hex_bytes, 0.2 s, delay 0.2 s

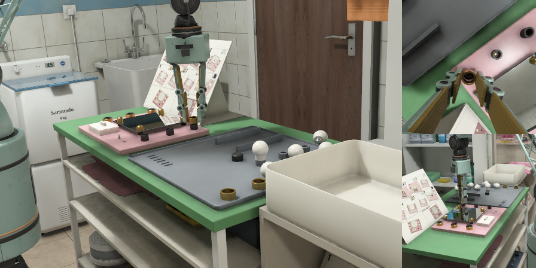R -50 360 1500, 0 100 0, -98 0 21, 33. Base. Camera 430, -2 27 96, 100 7 0

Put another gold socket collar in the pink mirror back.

8077FA82B800800800DC4800800800
